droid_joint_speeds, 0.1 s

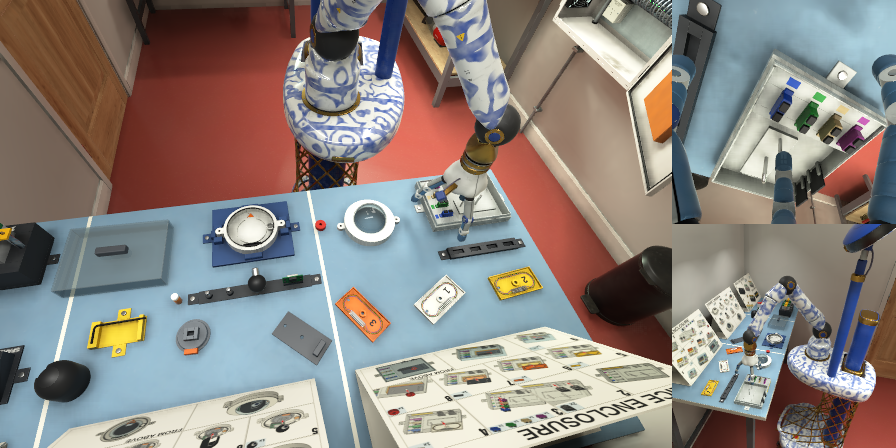R joints -19 37 31 113 -29 39 -123, 369 293 908, 0 0 -100, -98 -20 0, 134, tips 0 -82 146, 71 41 147, -53 30 152. Torso joints 582. Base. Camera 846 -10 1542, -55 4 -84, -1 100 6

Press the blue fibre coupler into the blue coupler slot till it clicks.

[0.06, -0.07, -0.04, -0.16, 0.24, 0.16, 0.26, 0.06, 0.000, 0.059, -0.001, -0.050, -0.030, 0.000, 0.117, -0.069, 0.030, 0.000, 0.000, 0.000, 0.00]
